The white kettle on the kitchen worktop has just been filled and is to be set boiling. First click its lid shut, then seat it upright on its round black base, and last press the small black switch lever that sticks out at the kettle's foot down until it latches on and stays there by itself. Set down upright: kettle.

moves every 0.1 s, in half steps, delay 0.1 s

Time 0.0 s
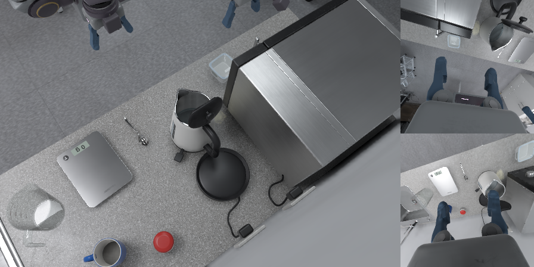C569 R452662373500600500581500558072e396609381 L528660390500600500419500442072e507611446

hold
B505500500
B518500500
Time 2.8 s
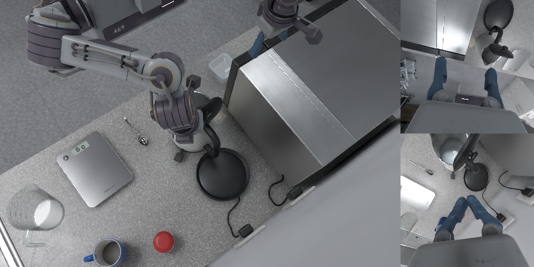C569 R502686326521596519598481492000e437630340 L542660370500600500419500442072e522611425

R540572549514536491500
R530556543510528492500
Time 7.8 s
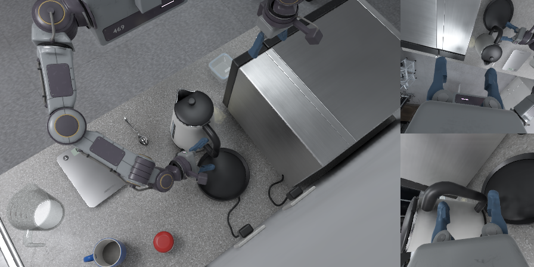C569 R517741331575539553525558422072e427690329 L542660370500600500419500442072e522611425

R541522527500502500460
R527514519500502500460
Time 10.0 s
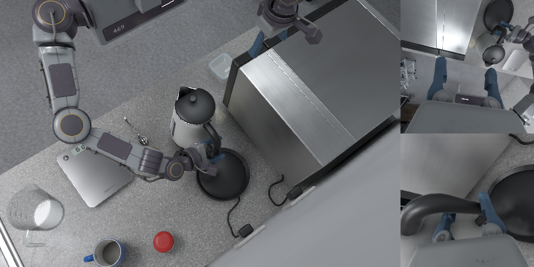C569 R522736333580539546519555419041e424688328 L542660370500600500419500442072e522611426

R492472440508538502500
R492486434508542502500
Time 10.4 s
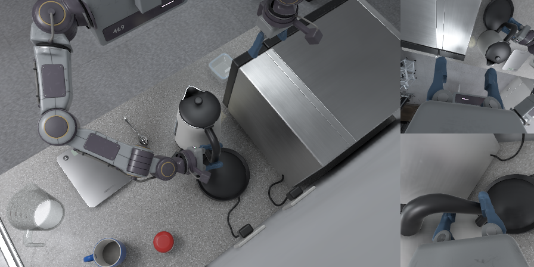C569 R521732323588539527502554416041e418690327 L542660370500600500419500442072e522611425

R491494430510544502500
R493494430510544500500
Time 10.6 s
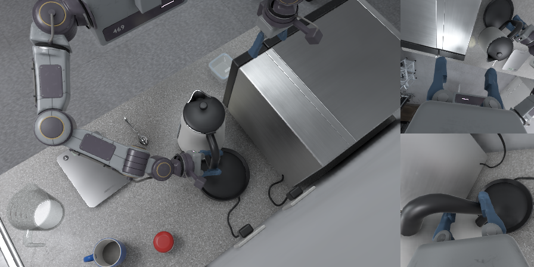C569 R521732317591539516491555417041e416690328 L542660370500600500419500442072e522611425

R493494428510544500500
R493494430510544500500
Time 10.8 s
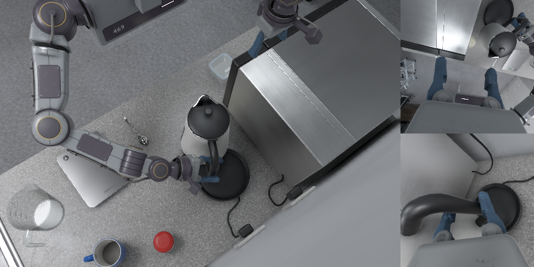C569 R520732311592539504480554418041e414691328 L542660370500600500419500442072e522611425

R493494430510544498500
R494496434510542498500
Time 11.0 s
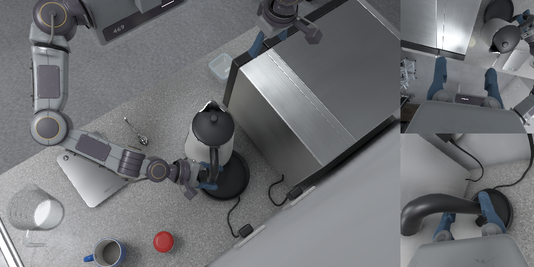C569 R519732305592539492470554422041e414692328 L542660370500600500419500442072e522611425

R500502436510536498500
R506504436510530496500
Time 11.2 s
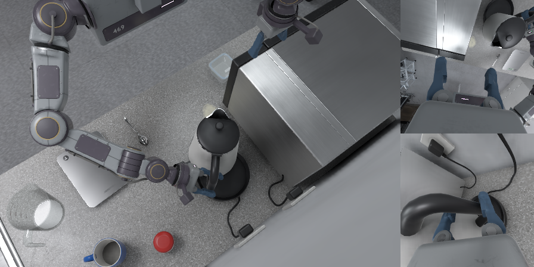C569 R519732300590539481461554426041e414693329 L542660370500600500419500442072e522611425

R512508440510524496500
R514508448510520496500
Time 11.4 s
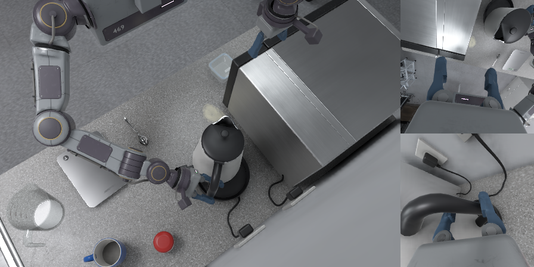C569 R519733295588539474455555429041e417694329 L542660370500600500419500442072e522611425

R511506468
R507500484
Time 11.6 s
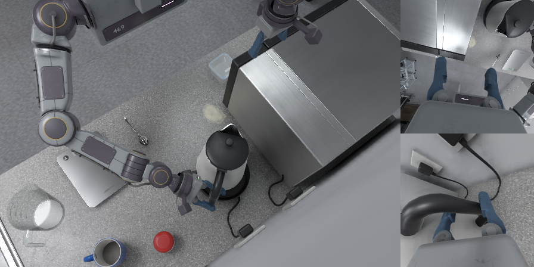C569 R521735291587539470451555432041e420694329 L542660370500600500419500442072e522611425

hold
hold
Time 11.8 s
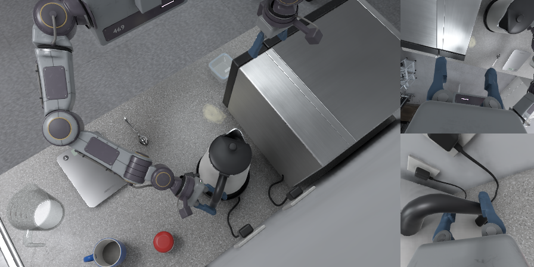C569 R521735290586539468450555433041e420694329 L542660370500600500419500442072e522611425

R502492500508500496500
hold
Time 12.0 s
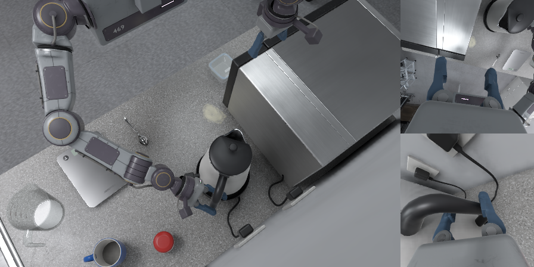C569 R521735290586539468450555433041e420694329 L542660370500600500419500442072e522611425

R500494500
hold
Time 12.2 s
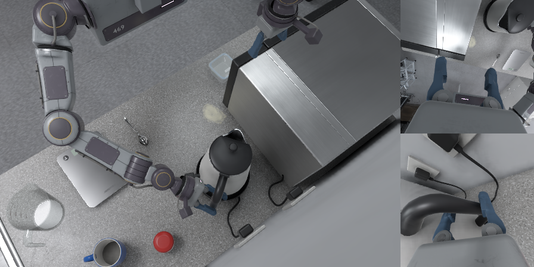C569 R521735290586539468450554432041e420694330 L542660370500600500419500442072e522611425

R500500498508500498500
R504508498504500500500
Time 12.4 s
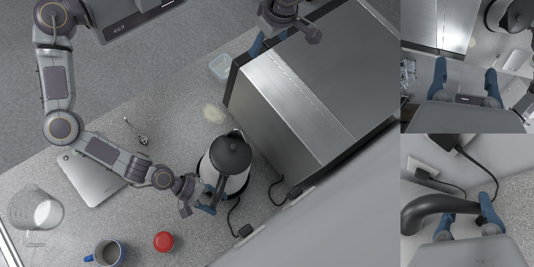C569 R521735290586539468450554432041e420694330 L542660370500600500419500442072e522611425

R504514498502500500500
R504518498
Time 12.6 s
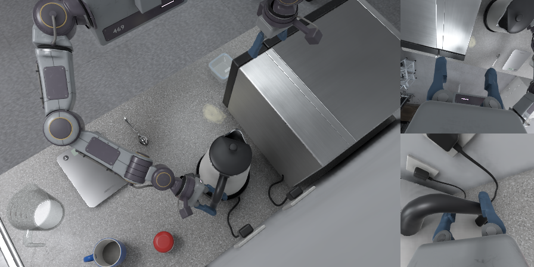C569 R521736289586539467450553431041e421695330 L542660370500600500419500442072e522611425

R500518500
R500518500
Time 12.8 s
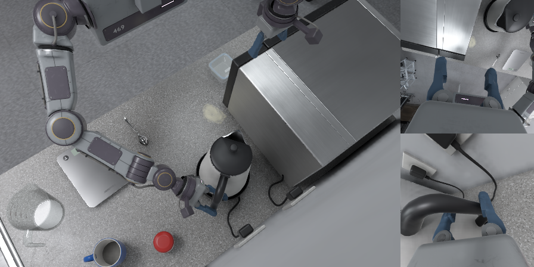C569 R522738289586539467450551430041e422696330 L542660370500600500419500442072e522611425

R500516502508500498500
hold
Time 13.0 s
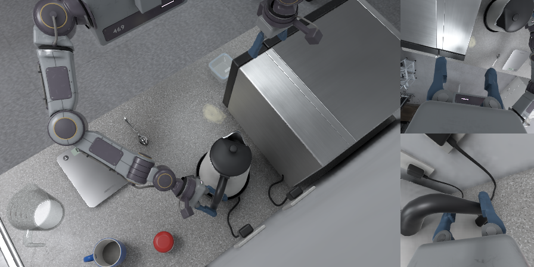C569 R522740289586539467450553431041e422697331 L542660370500600500419500442072e522611425

R500504500506500500490
hold
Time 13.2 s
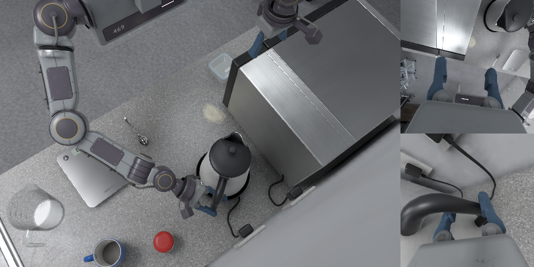C569 R522740289586539467450553431040e423697331 L542660370500600500419500442072e522611425

hold
hold
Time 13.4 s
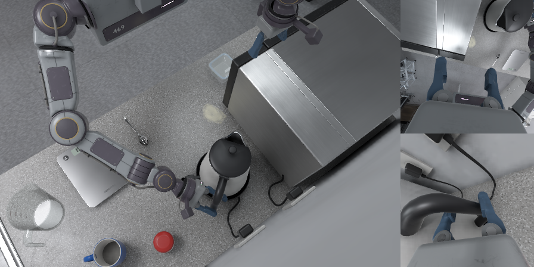C569 R522740289586539467450553431039e423697331 L542660370500600500419500442072e522611425

hold
hold
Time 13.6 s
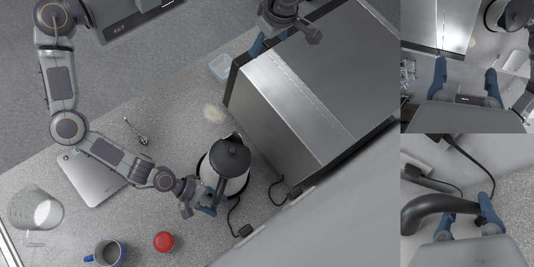C569 R522740289586539467450553431039e423697331 L542660370500600500419500442072e522611425

R500504500506500498526
hold
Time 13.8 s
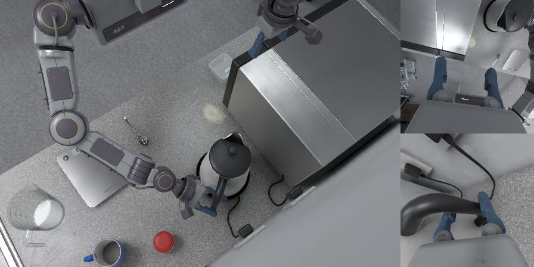C569 R522741289586539467450553431039e423697331 L542660370500600500419500442072e522611425

R502504502
hold
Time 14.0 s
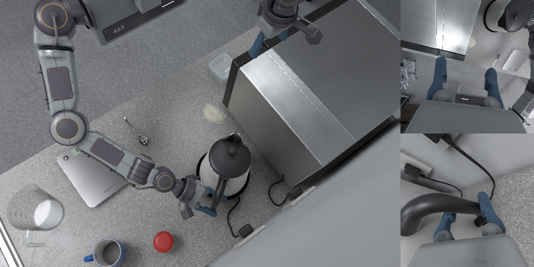C569 R522741289586539467450553431039e423697331 L542660370500600500419500442072e522611425

hold
hold
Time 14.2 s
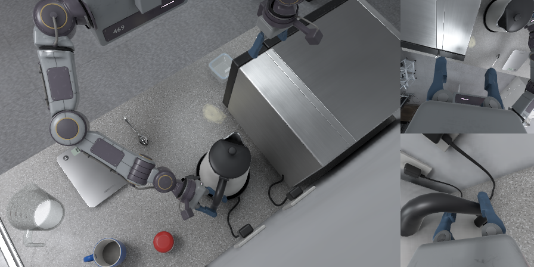C569 R522741289586539467450553431038e423697331 L542660370500600500419500442072e522611425

hold
hold
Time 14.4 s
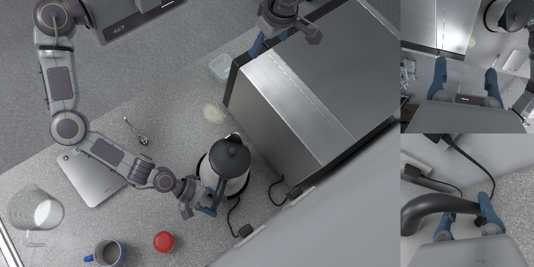C569 R522741289586539468450554432044e423697331 L542660370500600500419500442072e522611425

hold
hold
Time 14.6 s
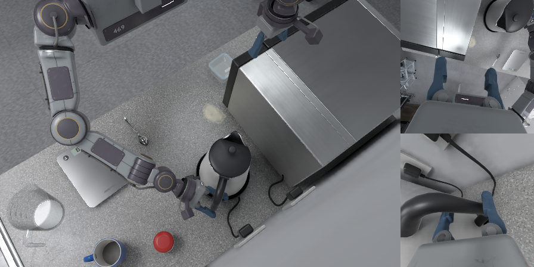C569 R522741289586539468450554433060e423697331 L542660370500600500419500442072e522611425

R500500500500500500500
hold
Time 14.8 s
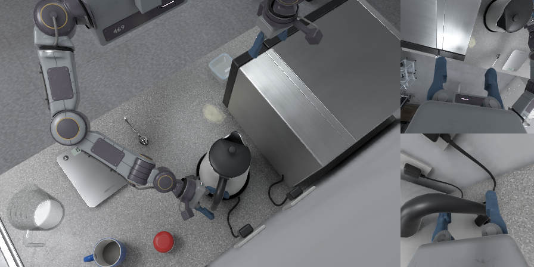C569 R522741289586540468450555433065e423697331 L542660370500600500419500442072e522611425

R486494505
R461482515
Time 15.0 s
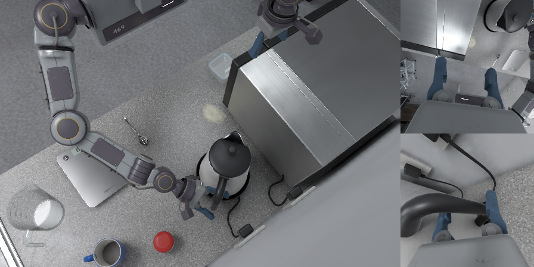C569 R522741289586540468450555433065e422697331 L542660370500600500419500442072e522611425

R433472526502500504460
R411466535505500514460
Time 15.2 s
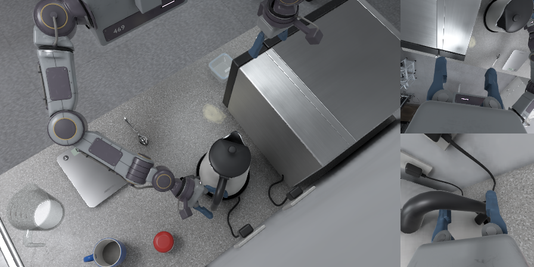C569 R518740291586540468450554433065e416696330 L542660370500600500419500442072e522611425

R410476549511498524460
R424500567515498535460
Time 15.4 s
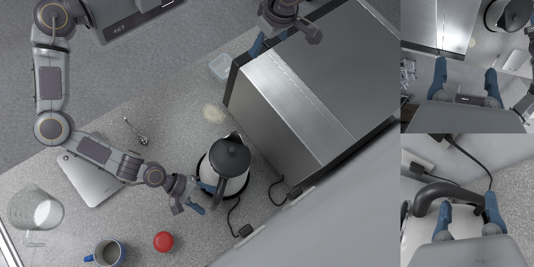C569 R511737294584544469448553434056e408692329 L542660370500600500419500442072e522611425

R443528580519498539460e464478497
R459550589518496543460
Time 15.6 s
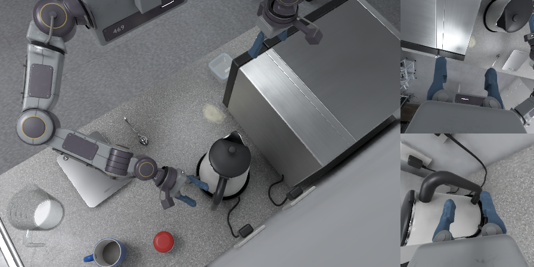C569 R505737299580553471443551436038e404689328 L542660370500600500419500442072e522611425

R471562581517496539466
R484568563513498530500
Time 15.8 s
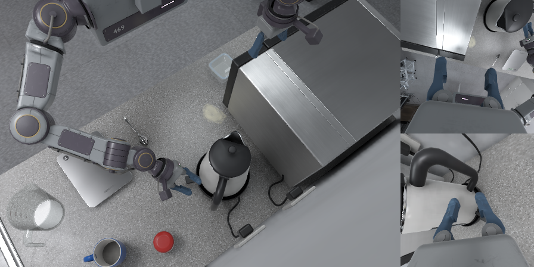C569 R502741306573563475438548438020e404689328 L542660370500600500419500442072e521611425

R495574542509498522500
R501576522507500514500
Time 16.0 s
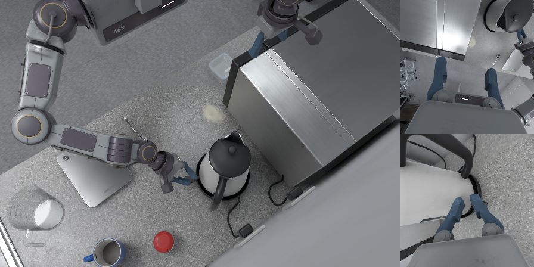C569 R500747312568570477434544439002e406691328 L542660370500600500419500442072e521611425

R504570510506500510500
R502558504
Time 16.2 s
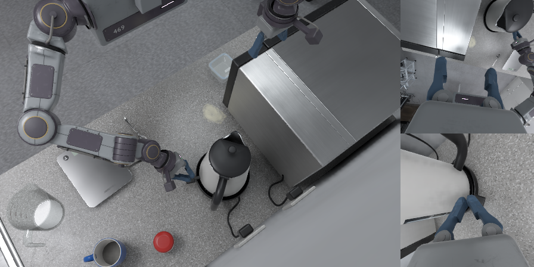C569 R500753313565573479433543440000e409693329 L542660370500600500419500442072e521611425

R502546502
R500538502
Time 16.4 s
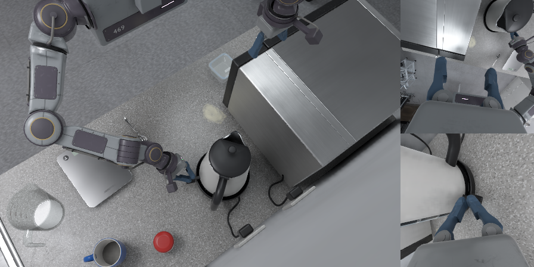C569 R501758313564574480432543440000e410694329 L542660370500600500419500442072e521611425

R500530500
hold
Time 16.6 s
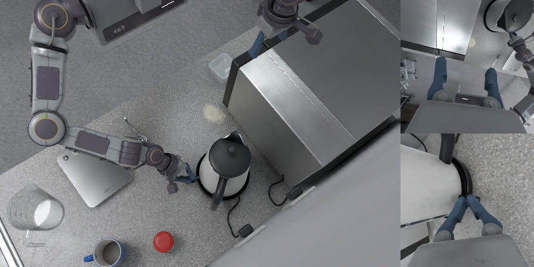C569 R501761313564574480432542440000e411696330 L542660370500600500419500442072e521611425

R500508500
hold
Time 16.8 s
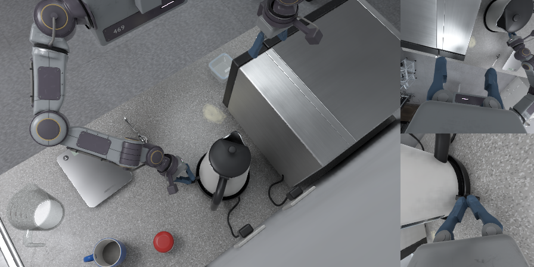C569 R501763313564574480432542441000e411696330 L542660370500600500419500442072e521611425

hold
R494474504
R486444505500500500540
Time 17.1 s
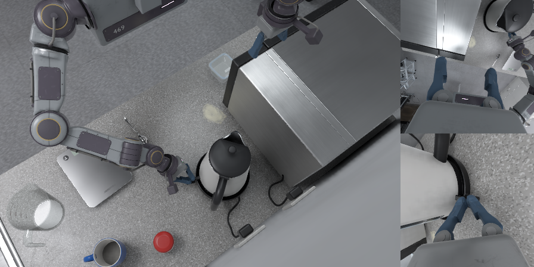C569 R501763313564574480432542441000e411696330 L542660370500600500419500442072e521611425

R474414509500500500540
R462400511500500500540e444456492
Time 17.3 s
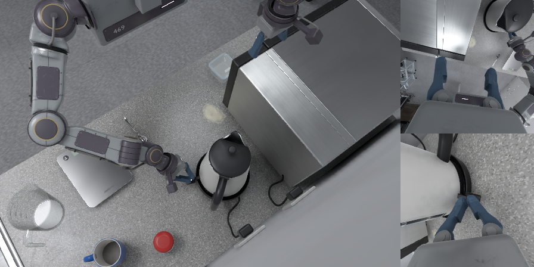C569 R499757314564574479432542441000e407692329 L542660370500600500419500442072e521611425

R449394514500498500540
R443396516500498500540
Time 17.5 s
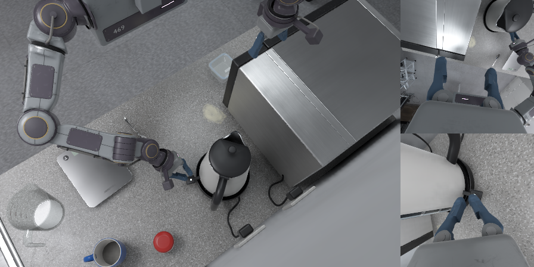C569 R496749315564574479432542441014e402689328 L542660370500600500419500442072e522611425

R449410514500498500540
R460430513500500502540
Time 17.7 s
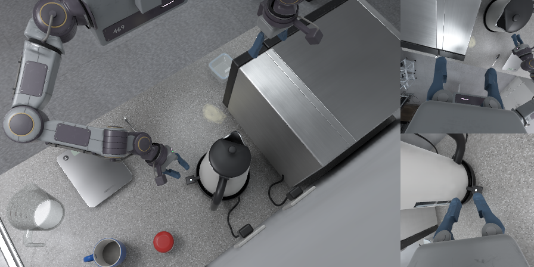C569 R491741317564574480432542440032e397684328 L542660370500600500419500442072e522611425

R476458509500500502536
hold
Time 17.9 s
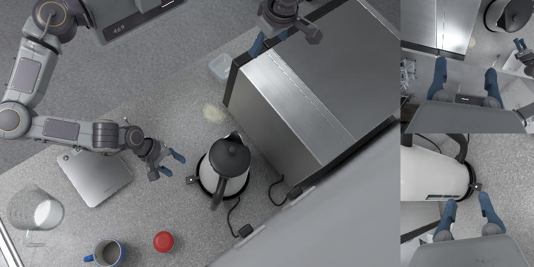C569 R488735318564574479432542440050e395682329 L542660370500600500419500442072e522611425

R496492502
hold
